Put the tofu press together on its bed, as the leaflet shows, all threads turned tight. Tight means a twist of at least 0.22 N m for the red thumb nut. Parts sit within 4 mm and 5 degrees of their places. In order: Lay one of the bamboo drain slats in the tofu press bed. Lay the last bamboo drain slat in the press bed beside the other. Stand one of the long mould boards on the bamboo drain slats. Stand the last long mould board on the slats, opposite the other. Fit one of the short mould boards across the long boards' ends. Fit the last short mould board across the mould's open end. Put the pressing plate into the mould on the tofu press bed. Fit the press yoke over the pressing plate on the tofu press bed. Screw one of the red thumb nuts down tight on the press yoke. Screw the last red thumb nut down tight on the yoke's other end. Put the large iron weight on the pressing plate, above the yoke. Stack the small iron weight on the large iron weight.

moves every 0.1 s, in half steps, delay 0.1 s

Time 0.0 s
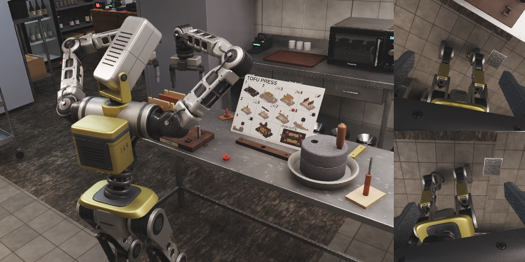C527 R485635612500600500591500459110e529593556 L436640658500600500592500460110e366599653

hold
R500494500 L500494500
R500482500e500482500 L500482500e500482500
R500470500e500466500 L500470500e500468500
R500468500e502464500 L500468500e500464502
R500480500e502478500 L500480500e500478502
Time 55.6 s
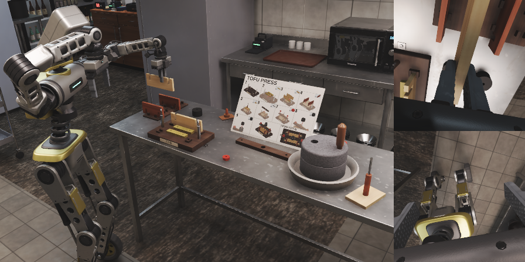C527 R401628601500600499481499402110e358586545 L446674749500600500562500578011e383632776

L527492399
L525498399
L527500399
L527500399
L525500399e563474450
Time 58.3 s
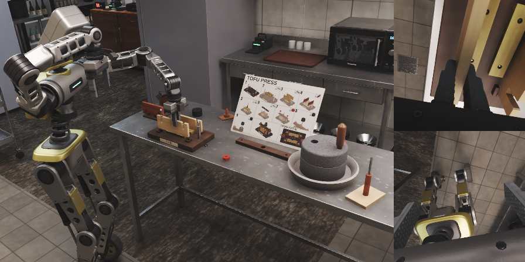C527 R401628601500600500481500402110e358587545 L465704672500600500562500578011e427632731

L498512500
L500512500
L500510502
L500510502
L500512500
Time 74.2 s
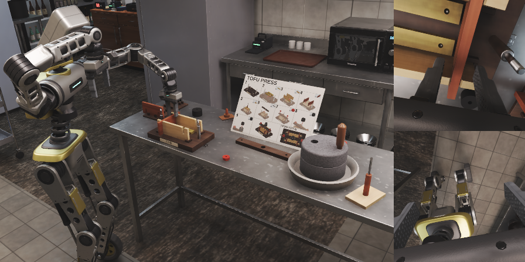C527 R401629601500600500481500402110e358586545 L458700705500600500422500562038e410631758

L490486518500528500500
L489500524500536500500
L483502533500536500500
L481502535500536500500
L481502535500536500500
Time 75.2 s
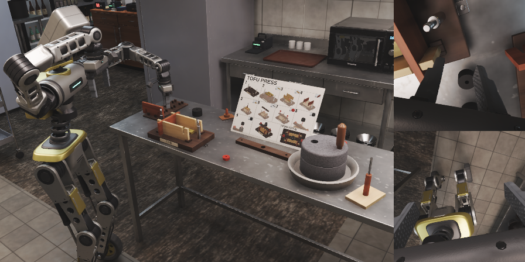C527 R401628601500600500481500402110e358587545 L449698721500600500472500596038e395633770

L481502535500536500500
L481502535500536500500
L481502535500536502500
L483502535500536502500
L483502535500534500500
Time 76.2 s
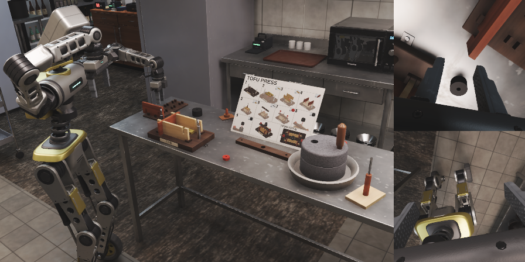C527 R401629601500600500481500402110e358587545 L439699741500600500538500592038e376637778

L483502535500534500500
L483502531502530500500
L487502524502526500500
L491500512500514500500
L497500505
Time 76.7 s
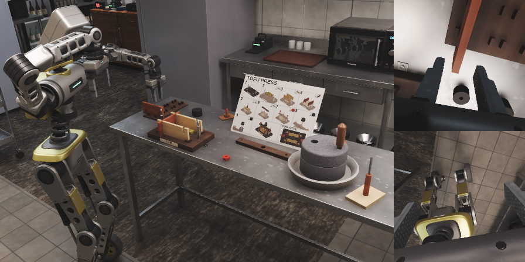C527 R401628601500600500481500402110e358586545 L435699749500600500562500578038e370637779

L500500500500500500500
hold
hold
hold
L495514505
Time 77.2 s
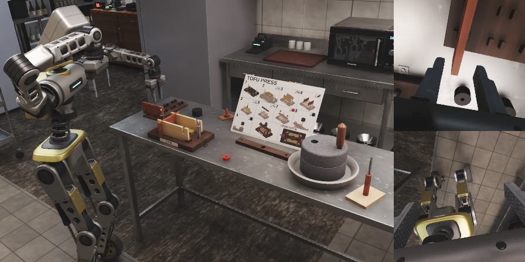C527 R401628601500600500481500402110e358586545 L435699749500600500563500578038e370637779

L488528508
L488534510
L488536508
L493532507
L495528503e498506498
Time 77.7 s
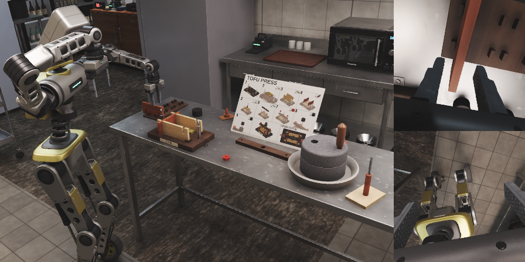C527 R401628601500600500481500402110e358586545 L432708751500600500563500578038e368638780

L498526502e502506498
L500524502e505502497
L500522500e506500499
L500520500
L500514500
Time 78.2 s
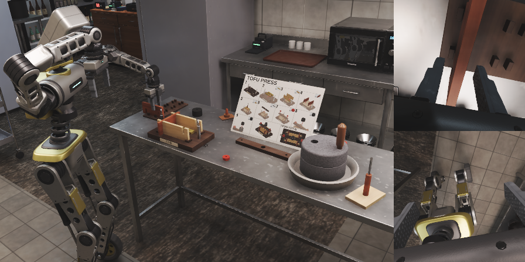C527 R401629601500600499481500402110e357587545 L432714751500600500563500578038e369638779

L500504500
hold
hold
L500500500500500500462
hold
hold
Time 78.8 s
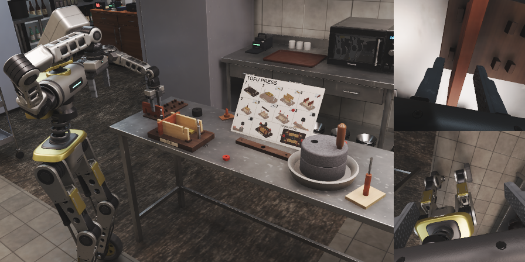C527 R401628601500600500481500402110e358587545 L432715751500600500563500578015e369638779

hold
hold
hold
L500488500
L502468500
L502446498
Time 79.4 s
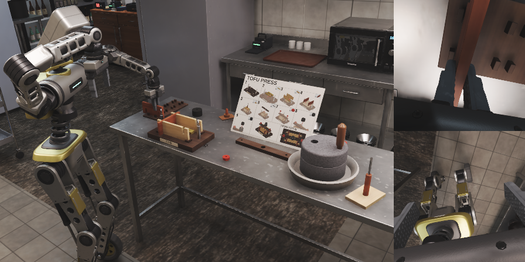C527 R401629601500600500481500402110e358587545 L432713751500600500563500578011e368638780

L500430498
L500424500500502500500
L503426496500506500500
L508442491500516502500
L513464488500528502500
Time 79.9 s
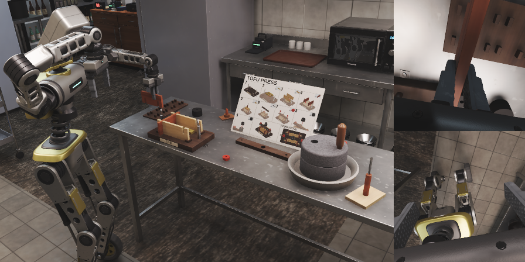C527 R401628601500600500481500402110e358587545 L432695751501600500565500576011e367638780

L517480485500534500500
L518484483500536500500
L516486483500538500500
L515488485500538500500
L517488485500536500500
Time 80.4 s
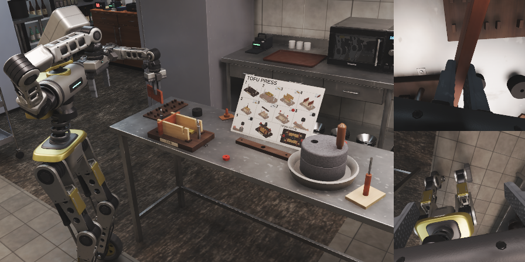C527 R401629601500600500481500402110e357587545 L437689746500600500587500550011e373637779

L518486483500536500500
L518486483500538500500
L518486483500536500500
L513490486500528500500
hold
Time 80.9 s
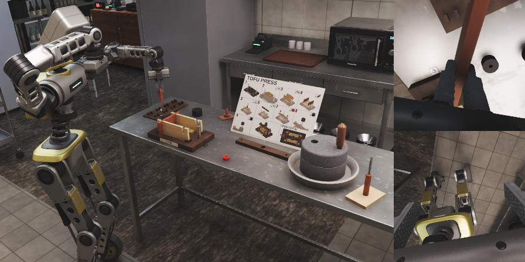C527 R401628601500600500481500402110e357587545 L441686742500600500598500518011e379635777

hold
hold
B500500497
B501500487
L500498500 B502500472
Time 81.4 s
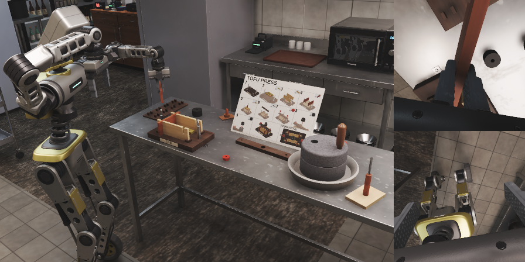C527 R401628600500600499481499402110e356587545 L442685741500600500599500515011e381635776

L500498498502502500500 B503500458
L503498496 B504500446
R498500498 B504500437
L500500498 B504500431
B505499428
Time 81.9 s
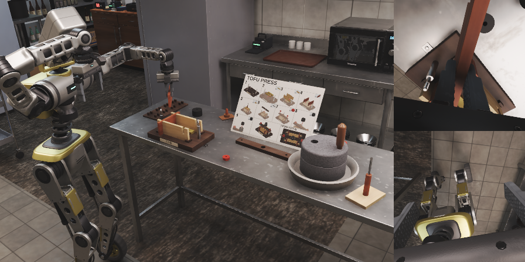C527 R392629588500600500462500407110e335587542 L459685718499600500600501495011e408635763

B505499428
B505500431
B504500437
B503500447
B503500459
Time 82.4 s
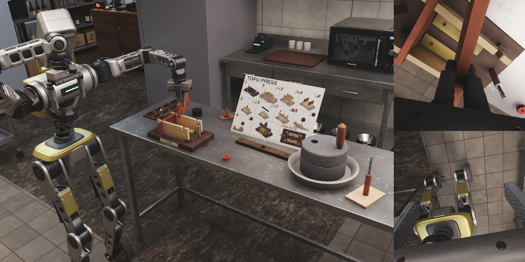C527 R375628575500600500440500420110e309587545 L473685683500600501595501470011e435635741

L500500502 B502500472
L502500502498500500500 B501500486
R502500502 L499500504
hold
hold
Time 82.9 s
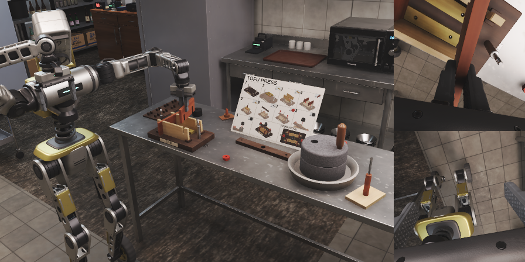C527 R370628572500600500434500424110e305587546 L476685674500600500593500463011e439635736

hold
hold
hold
L501504494500512500500
L502510488500522500500
L505514487500526500500
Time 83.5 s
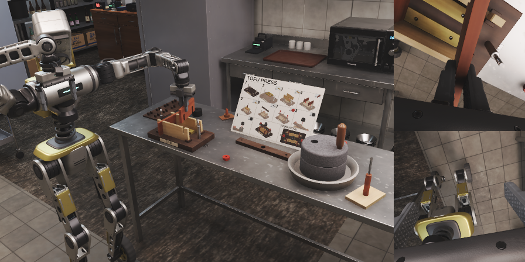C527 R370628572500600500435500424110e305587546 L476686673500600500591500458011e440635735

L504512489500526500500
L502512488500526500500
L502510488500524500500
L504506493500514498500
hold
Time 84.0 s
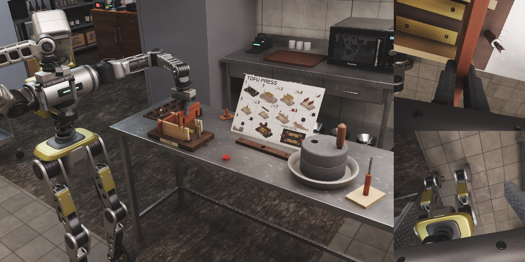C527 R371629572500600500435500424110e305587546 L477689670500600500579500438011e442635733

hold
hold
L500502500
L498506500
L498510502
L500512502
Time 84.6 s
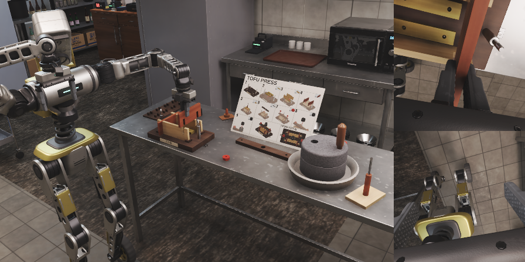C527 R371629572500600500435500424110e305587546 L477690670500600500578500438011e442635733

L500512500
L500510500
L500510500500502500500
L500510500
L500510500
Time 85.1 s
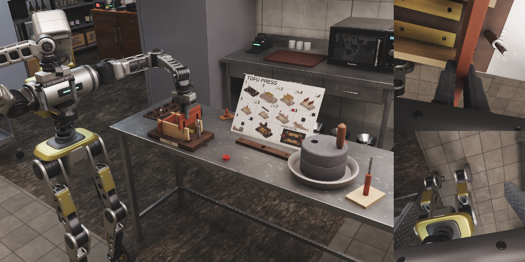C527 R370629572500600500435500424110e305587546 L477694670500600500578500437011e442636733

L500512500
L500512500
L500510500
L500510500
L500512500
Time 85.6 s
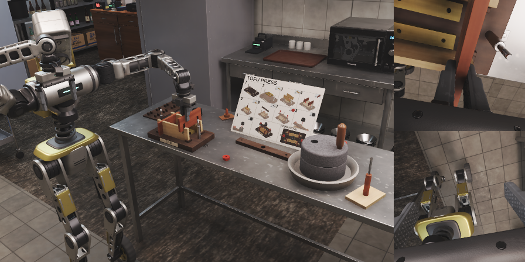C527 R371629572500600500435500424110e305587546 L477697670500600500578500437011e442636733

L500512500
L500510500
L500510500
L500510500
L500510500
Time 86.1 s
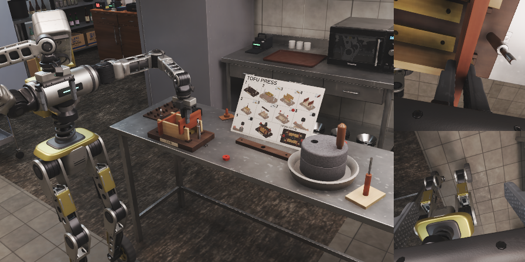C527 R370629572500600500435500424110e305587546 L477700670500600500578500437011e442637733

L500510500
L500512500
L500512500
L500512500
L500510500
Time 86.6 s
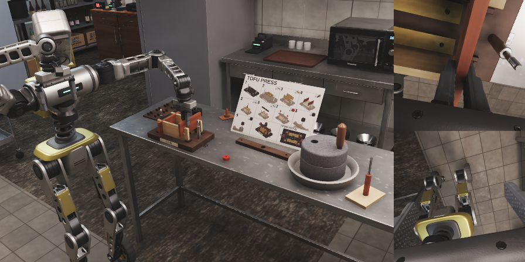C527 R371629572500600500435500424110e305587546 L477703670500600500578500437011e443637733

L500510500
L500510500
L500512500
L500512500
L500510500
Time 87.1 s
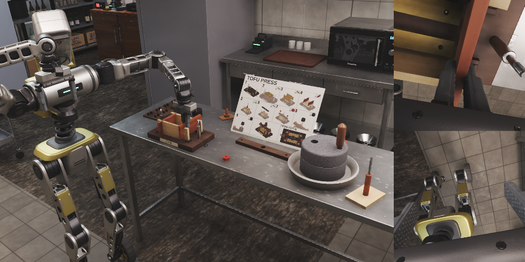C527 R371629572500600500435500424110e305587546 L477706670500600500578500437011e443637732

L500510500
L500510500
L500510500
L500510500
L500510500
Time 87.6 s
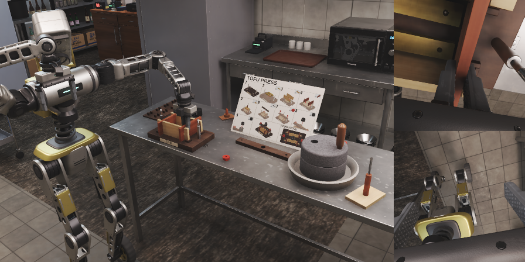C527 R371629572500600500435500424110e305587546 L477709670500600500578500437011e443638732

L500506500
hold
hold
L500502500500500500527
hold
hold
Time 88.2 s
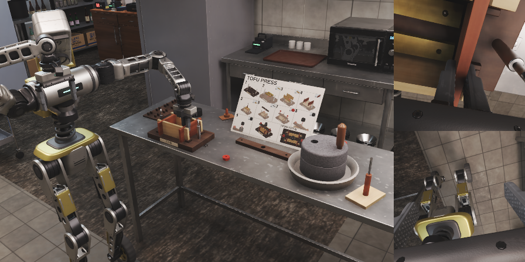C527 R370629572500600500435500424110e305587546 L477710670500600500578500437029e443638732

hold
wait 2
L500494500
L500476500
L500454498
L504436493
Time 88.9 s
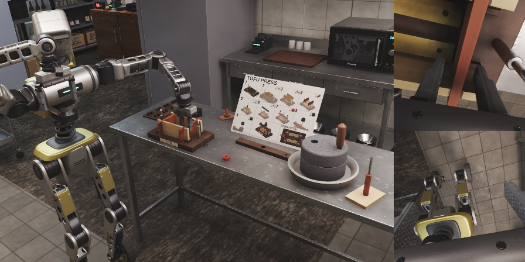C527 R371629572500600500435500424110e305587546 L477707670500600500578500437038e443637732

L511428484
L527432461500498500500
L538440443e538482443
L542446437500498500500e540478437
L538452443500496500500
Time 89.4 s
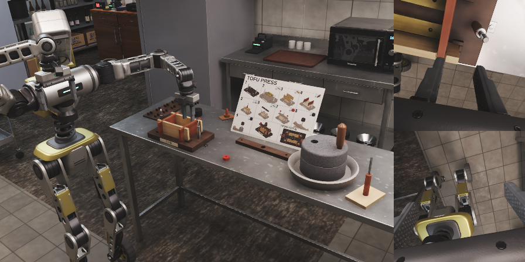C527 R371628572500600500435500424110e305586546 L483689660500600500578500438038e450633722

L533458450
L530462453500498500500
L525468460
L519474469
L511486484
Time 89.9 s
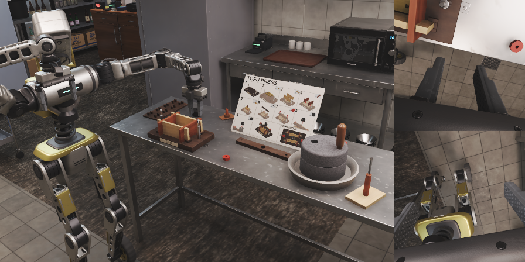C527 R371629572500600500435500424110e305587546 L491679647500600500580500440038e455630709

hold
hold
L500500500
hold
B504500500
B509500501
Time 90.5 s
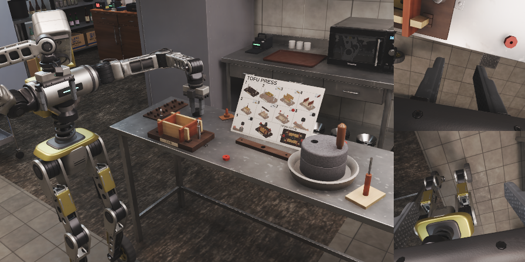C527 R371628572500600500435500424110e305587546 L492677646500600500580500440038e456630708

B516500501
B522500501
B529500501
B535500501
B540500501
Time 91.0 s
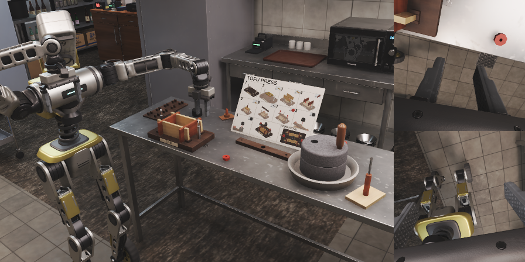C527 R379628565500600499435500424110e315587537 L500677639500600500580500440038e466630700

B545500501
B549500502
B554500502
B558500502
B562500502
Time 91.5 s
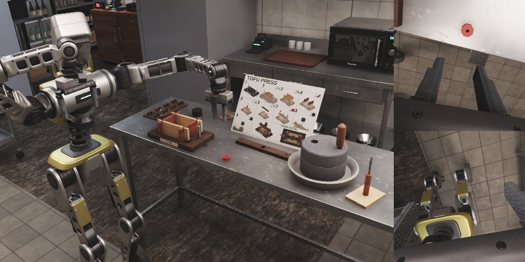C527 R400628548500600499435500424110e337587519 L521677623500600500580500440038e486630682

B565500503
B568500503
B570501502
B571501502
B572500503
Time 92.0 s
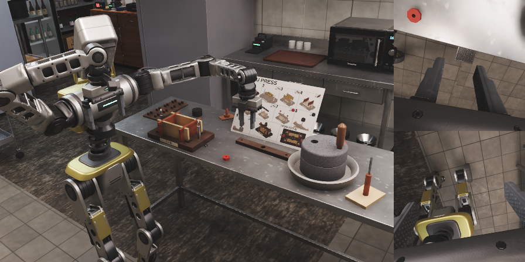C527 R429629525500600500436500423110e367587495 L549677601500600500581500441038e515630660

B573500503
B573500503
B572500502
B571500502
B569500503
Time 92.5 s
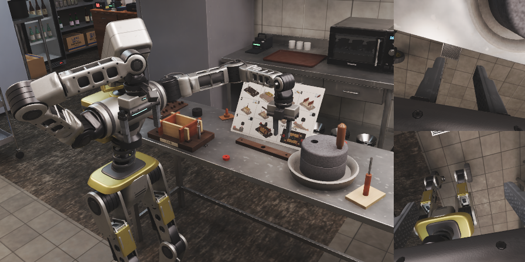C527 R460629500500600500437500423110e398587469 L580677577500600500581500442038e544630636

B567500503
B565500502
B561500502
B557500502
B553500502
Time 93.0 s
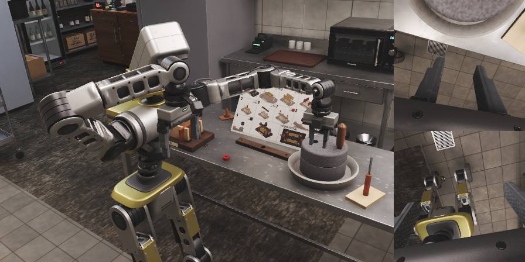C527 R489629477500600500437500422110e426587447 L607678556500600500582500443038e571630615

B549500502
B544500502
B538501501
B532501501
B527500501
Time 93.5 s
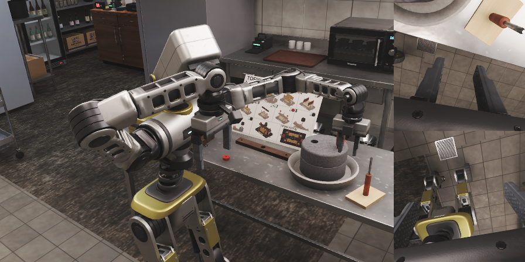C527 R508629463500600500438500422110e445587433 L626678542500600500582500443038e588630601

B521499501
B514500500
B508500500
hold
hold
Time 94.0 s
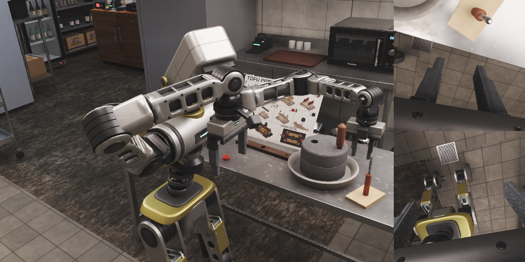C527 R515629458500600500438499421110e450587428 L633677537500600500582500443038e594630597

hold
hold
hold
hold
hold
L514500493500500500504
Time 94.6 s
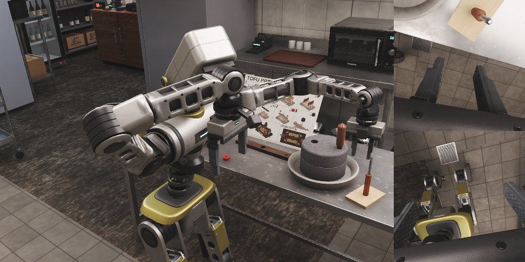C527 R515629458500600500438500421110e450587428 L633677537500600500582500443038e594630597

L527500487
L528500485500498500500
L523500488
hold
L504500499
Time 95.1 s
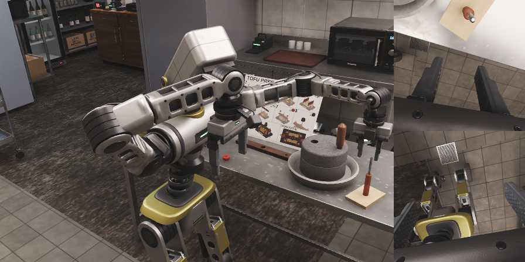C527 R515629458500600500438500421110e450587428 L639677534500600500583500444042e595629592

hold
hold
L509506514
L520512531
L526518542
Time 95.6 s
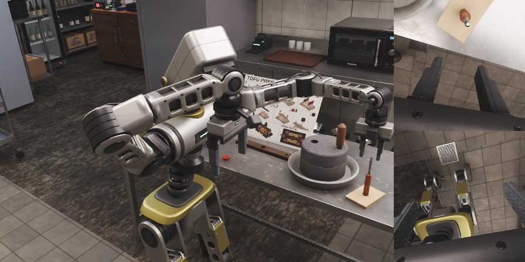C527 R515629458500600500438500421110e450587428 L641679537500600500583500444042e595630593

L528522543
L524524534
L516526524
L509528514
L505530507
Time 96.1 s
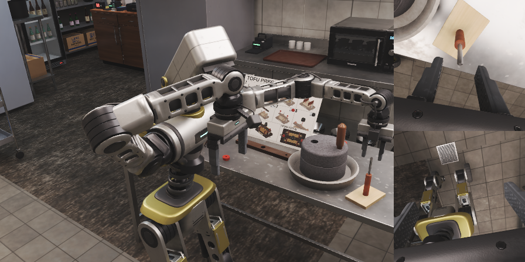C527 R515629458500600500438500421110e450587428 L646685545500600500583500444042e594633595

L502530502
L500530500
L500530500
L500530500
L500528500
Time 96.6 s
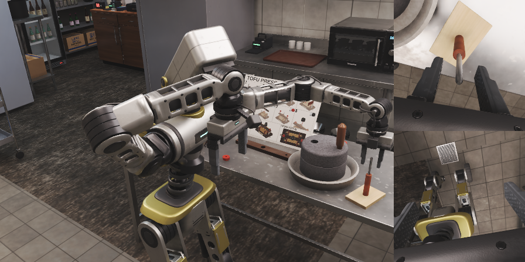C527 R515629458500600500438500421110e450587428 L646694546500600500583500444042e595635596

L500524500
L500514500
hold
hold
hold
L500500500500500500460
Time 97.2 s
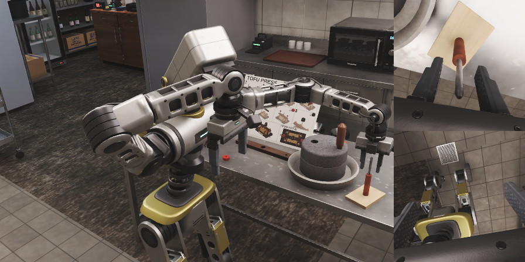C527 R515629458500600500438500421110e450587428 L646697546500600500583500444042e595637596

L500500500500500500460
L500500500500500500475
hold
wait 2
L500488500
L500468500
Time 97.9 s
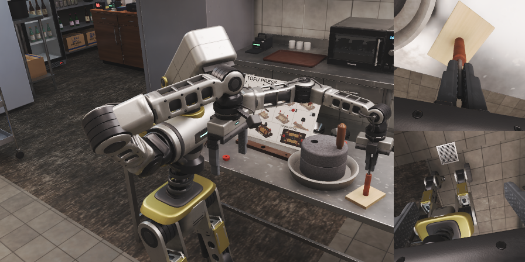C527 R515629458500600500438500421110e450587428 L646697546500600500583500444007e595636596

L498448500500496500500
L494436499500490500500
L490424500500482500500
L487410501500476500500e497466504
L487400501500474500500e496462501
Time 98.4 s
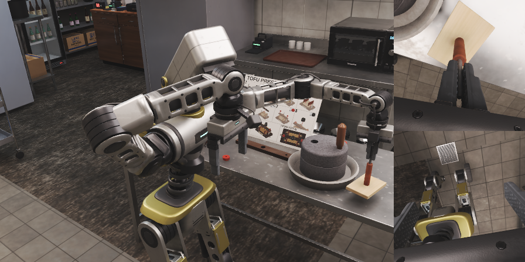C527 R515629458500600500438500421110e450587428 L645681546500600500588500453007e594630597

L485398501500472500500
L486400499500472500500
L486400499500474500500
L487406501500474500500
L488414500500476500500e492458488
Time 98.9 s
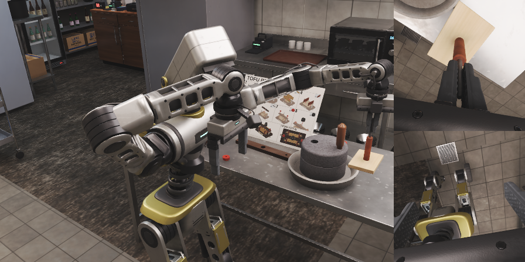C527 R515629458500600500438500422110e450587428 L641651546500600500598500479007e593621594

L490424500500480500500e490452488
L490432500500482500500e488450489
L492442500500484500500e486456491
L494450501500486498500e488460489
L496464501500490498500e491472492
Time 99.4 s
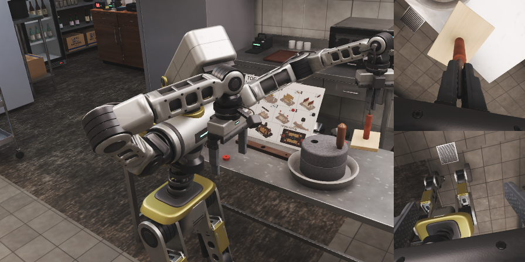C527 R515629458500600500438499422110e450587428 L638635546500600500600500494007e590609591

hold
hold
hold
hold
hold
